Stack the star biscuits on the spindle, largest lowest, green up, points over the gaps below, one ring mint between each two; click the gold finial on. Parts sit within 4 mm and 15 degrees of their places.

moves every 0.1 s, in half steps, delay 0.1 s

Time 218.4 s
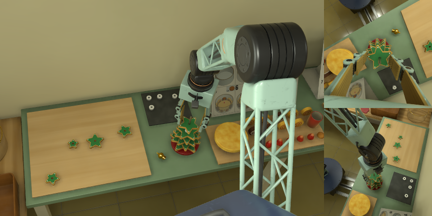C553 R546820470500600499407501536074e560644397

R500532500
hold
R500504500
R500500500
hold
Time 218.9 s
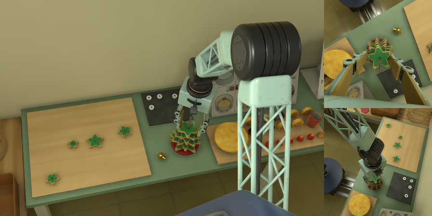C553 R546824470500600500407500536075e559646399

R500500500500500500510
R500500500500500500509
hold
hold
hold
hold
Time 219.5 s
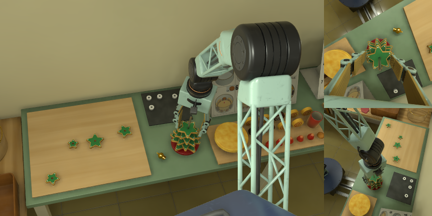C553 R546824470500600500407500536084e559646399

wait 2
R500496500
R500480500
R501466506
R504464527
R503478550500496500500
R480502571500484500500
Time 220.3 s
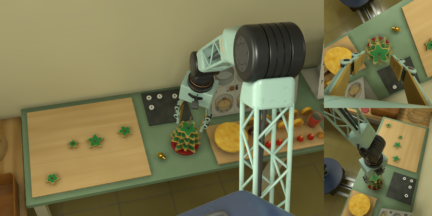C553 R547817475500600500407500536084e560645398

R452522581500472500500
R429538583500464500500
R419544576500460500500
R418544571503460499500
R415546572504460500500
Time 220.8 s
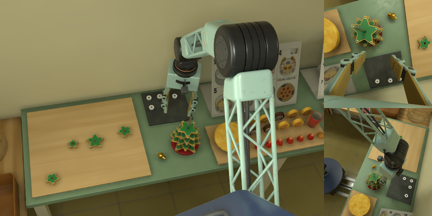C553 R533824493501600498400501509084e553656410

R418544571505460503500
R420542568505462503500
R439534553505470503500
R457522537505480503500
R481510519505490503500
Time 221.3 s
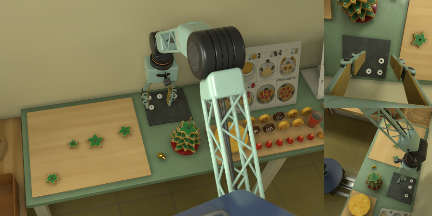C553 R513835510501600498403501477084e539675424

hold
hold
hold
R494508506502500501460
R490516512500500500460
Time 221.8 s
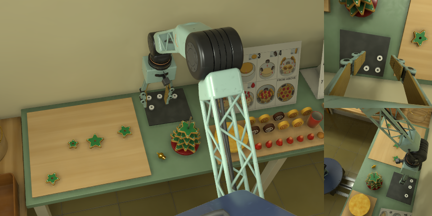C553 R512835511500600500403500475084e539675424

R487524516500500500460
R487526516500500500460
R488528511502500501471
R489530510
R494530506
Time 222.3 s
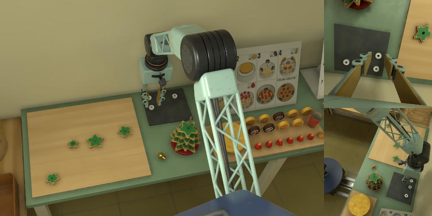C553 R509842514500600500403500475035e536681429

R498530503
R499530502
R500524500
R500514500
hold
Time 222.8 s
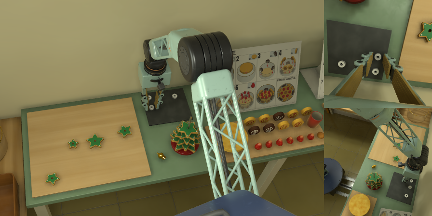C553 R509849515500600500403500475035e536685431

hold
hold
R500500500500500500484
hold
hold
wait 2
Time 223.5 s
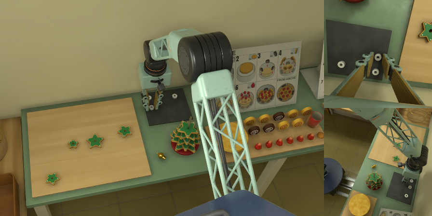C553 R509849515500600500403500475022e536685431

hold
R500490500
R501470498500500500496
R509444489
R523418472
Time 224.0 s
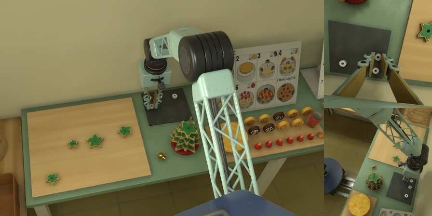C553 R509843514500600501403500475021e537681428

R534404458
R542396451
R543400449
R545402448
R546404447
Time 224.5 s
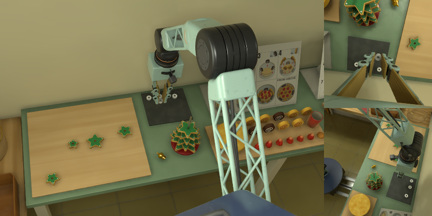C553 R519818502499600503403500475021e545659412

R550408442
R555422433
R566440424
R572462418
R574480412
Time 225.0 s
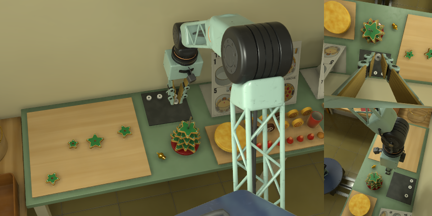C553 R534800484499600503403499475021e556641392

R566494421
R550500442
R531502467
R513504487
hold
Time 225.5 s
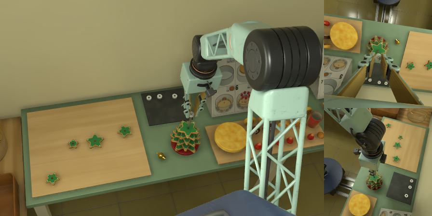C553 R545799471499600501403499475021e562635384

hold
R500500500
R500504500
R500512500
R500522500
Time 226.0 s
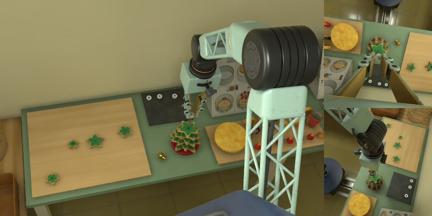C553 R545800471500600500403500475021e561636385

R500528500
R500540500
R500558500
R499570502
R500572500
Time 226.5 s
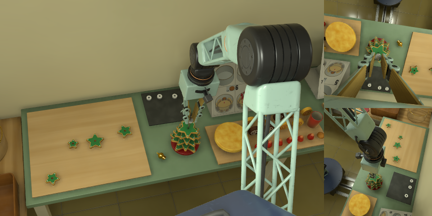C553 R545813471500600500403500475021e560641393

R500558500
R500540500
R500520500
hold
hold
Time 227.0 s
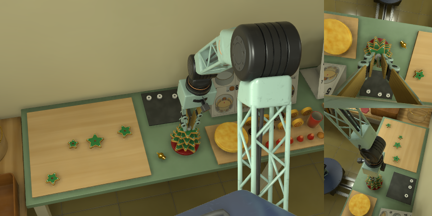C553 R545822471500600500403500475021e559645398

R500502500500500500540
R500502500500500500540
R500502500500500500540
R500500500500500500540
R500502500500500500533
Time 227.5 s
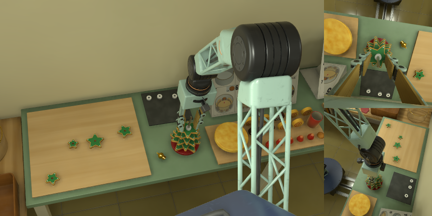C553 R545822471500600500403500475062e559645398

hold
hold
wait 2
R500498500
R500494500
R499480502
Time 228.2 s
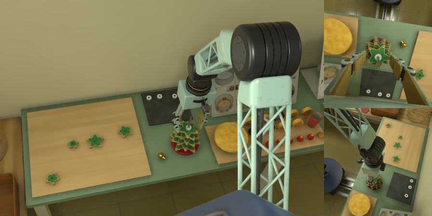C553 R545821471500600500403500475081e559645398

R497468505
R489464521
R473474538
R441494536
R410512521
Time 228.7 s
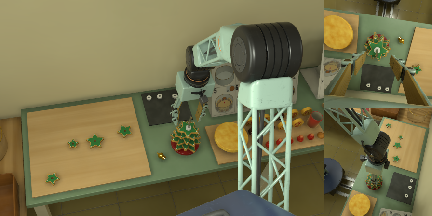C553 R539815477500600500403500475081e556645397

R391522503500496500500
R388528492502494501500
R388526485502492501500
R388528482502490501500
R387528484501490503500
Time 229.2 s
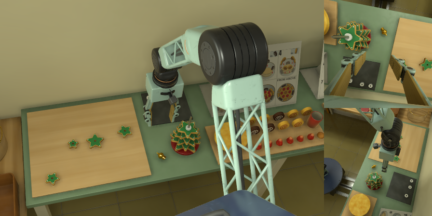C553 R511821475502600500405501470081e539651400

R387528484501490503500
R387528484500488504500
R387528484500488504500
R388528485502490504500
R388528485502490504500
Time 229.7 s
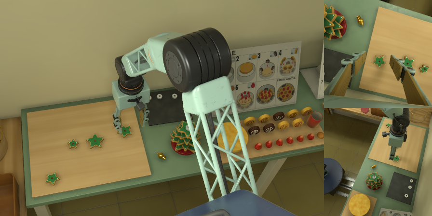C553 R482829471502600500408501462081e521658401

R388528485501492503500
R394526486500492504500
R417522489
R445514493
R473506497
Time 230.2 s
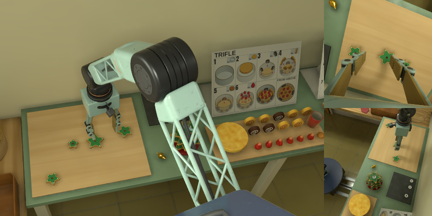C553 R459834468502600500410501457081e506666400

hold
R501500498501498503500
hold
R498502499
R493508500
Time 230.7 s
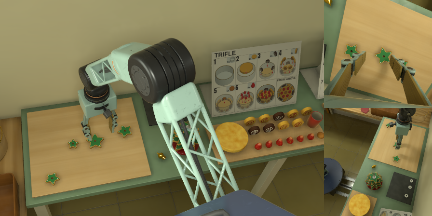C553 R457835468500600500410500456081e506666400

R484518499
R477530499
R475538498
R482544498
R489544498
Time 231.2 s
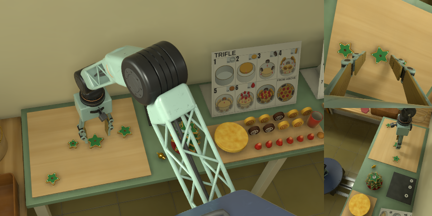C553 R452843468501600500410500456081e501672403

R496534500
R498526499
hold
R500504500
hold
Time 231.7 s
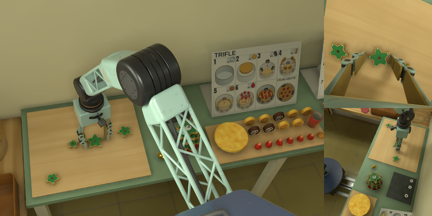C553 R452848468500600500410500456081e499676405

hold
R500500500500500500484
R500500500
hold
hold
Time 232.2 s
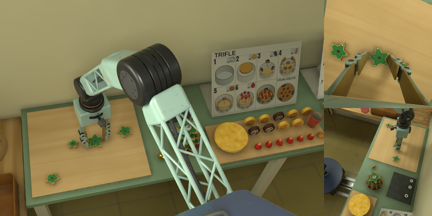C553 R452848468500600500410500456067e499675405

R500500500500500500496
hold
R500498500
R502484501
R507466500
R532446502
R560436503500502500500
R582432503499504502500
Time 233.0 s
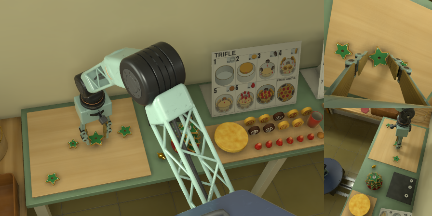C553 R456840468500600501410500456067e505668401

R589432503497506501500
R592436505497506498500
R592436505496508495500
R593436503498508496500
R593436503498510496500
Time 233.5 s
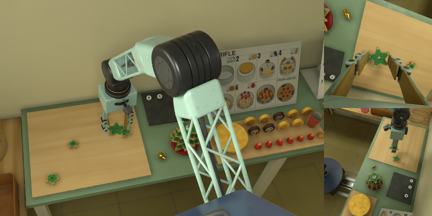C553 R479823469498600501408499461067e524653395

R595436504498510496500
R592436505498510496500
R593438503498508496500
R597440505498510496500
R601450506498510496500
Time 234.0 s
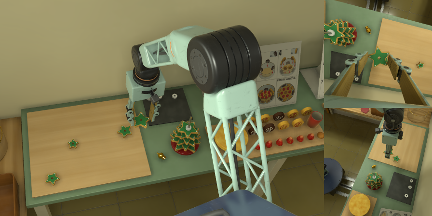C553 R503807469498600501405498469067e541641388

R605462504498508496500
R609472504498506496500
R611482505498506496500
R611494505
R607502505500504496500
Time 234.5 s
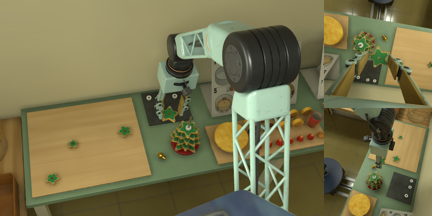C553 R530798470498600500403498475067e556636384

R582504506500502496500
R556502503
R527502503
hold
R500500500
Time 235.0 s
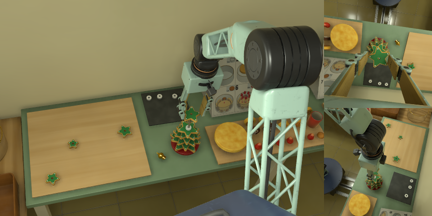C553 R546799471499600500403499476067e562636384

hold
hold
hold
R500510500500498500500
R500520500
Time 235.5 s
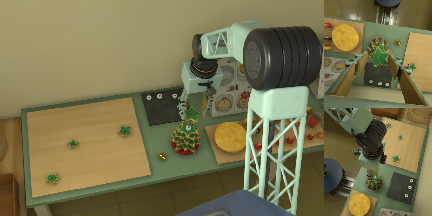C553 R546799471500600500403500476067e562636385

R500538500500498500500
R500552500
R499570502
R499576502
R500564500
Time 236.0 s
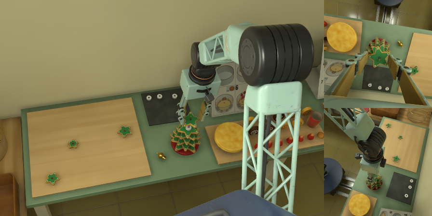C553 R546812471500600499403500475067e560642394

R501542498
R501516498
hold
hold
hold
